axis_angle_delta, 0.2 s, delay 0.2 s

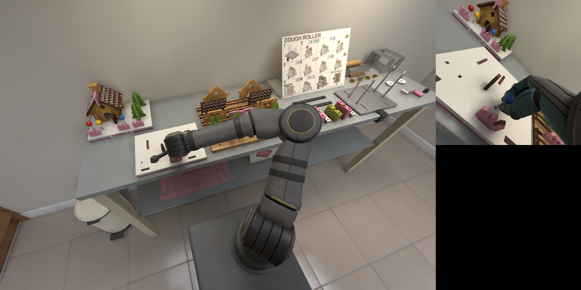R 453 170 914, 9 5 -99, 100 -1 9, 1, tips 13 34 103, 18 49 105, 3 47 104. Base. Head -18 52. Camera 11 136 1471, 59 -19 -79, -31 -95 0

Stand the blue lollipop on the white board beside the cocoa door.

position: 0.1 0.1 -0.6; gripper: 0.0; thumb: 0.1 0.2 0.0; index: 0.0 -0.2 0.0; middle: 0.0 0.0 0.0
base: 0.0 0.0 0.0
